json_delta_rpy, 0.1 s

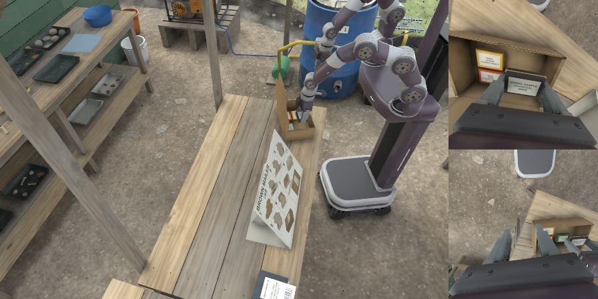R 350 -172 216, 10 4 -99, -14 99 3, 51. L 487 50 107, 12 0 -99, -1 100 0, 71. Base. Camera 874 1232 1288, 2 -65 -76, -99 7 -8

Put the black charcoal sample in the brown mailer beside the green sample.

{"right": {"position": {"x": 27.8, "y": 0.6, "z": 1.6}, "rotation": {"roll": 1.8, "pitch": -1.7, "yaw": 6.4}, "grip": 0.77}, "left": {"position": {"x": -0.4, "y": -0.2, "z": -16.7}, "rotation": {"roll": 0.0, "pitch": 0.0, "yaw": -0.2}, "grip": 0.67}}
